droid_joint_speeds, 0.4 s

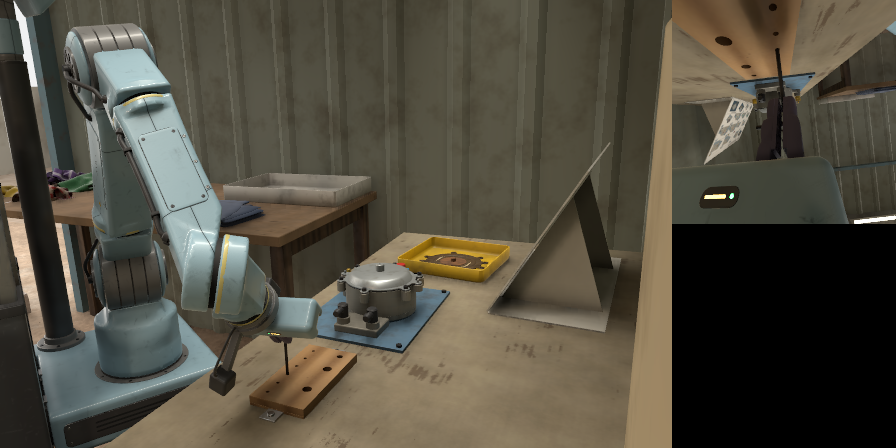R joints 98 26 12 116 10 82 -170, 181 -360 81, 56 43 -71, -64 77 -3, 3. Torso joints 388. Base. Camera -103 -985 405, 51 83 -24, 85 -53 -4

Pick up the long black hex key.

[-0.01, -0.01, -0.01, 0.00, 0.00, -0.01, 0.01, 0.73, 0.000, 0.000, 0.000, 0.000]
